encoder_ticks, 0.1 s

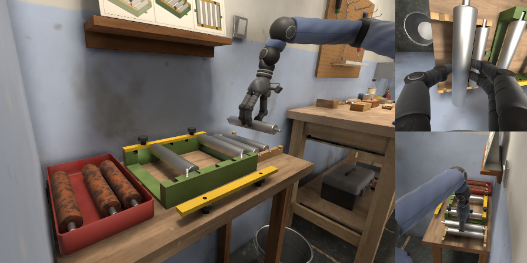R joints 128 63 -119 125 -70 17 82, 635 -324 112, 11 22 -97, 32 91 24, 33, tips 0 -29 176, 15 27 177, -15 27 177. Torso joints 516. Base. Camera 392 474 298, 51 -82 -27, -85 -53 2
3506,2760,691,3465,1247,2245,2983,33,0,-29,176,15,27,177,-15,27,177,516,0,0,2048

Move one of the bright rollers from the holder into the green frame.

3491,2677,717,3455,1252,2269,3050,19,0,-1,165,15,6,170,-15,6,170,516,0,0,2048
